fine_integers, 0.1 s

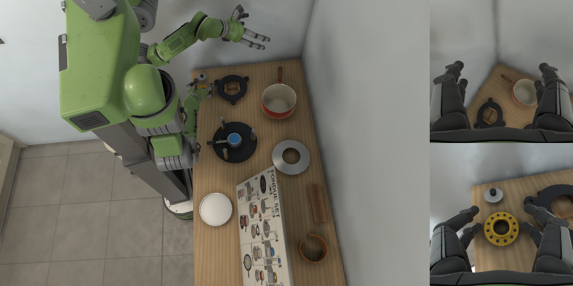R 206 272 791, 32 74 -58, 92 -40 0, 77, tips 18 -46 146, 18 47 146, -18 47 147, -18 -46 146. L 457 201 1162, 79 21 -58, 26 -96 0, 126, tips 18 74 147, 18 -74 147, -18 -74 147, -18 74 147. Base. Camera 207 -603 2040, -1 40 -91, 96 -24 -11
20618,27210,79077,-20266,-13304,-10377,7705,1820,-4611,14616,1842,4694,14649,-1842,4689,14654,-1842,-4625,14622,45713,20068,116239,-26639,-3586,-13833,12610,1842,7399,14658,1842,-7404,14655,-1842,-7406,14655,-1842,7406,14655,0,0,0

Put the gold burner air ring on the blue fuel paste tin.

20602,27160,78853,-20266,-13297,-10366,7849,1820,-4711,14617,1842,4784,14649,-1842,4780,14654,-1842,-4725,14622,45704,20051,116245,-26626,-3575,-13839,12610,1842,7402,14656,1842,-7410,14652,-1842,-7410,14652,-1842,7410,14652,4,3,0
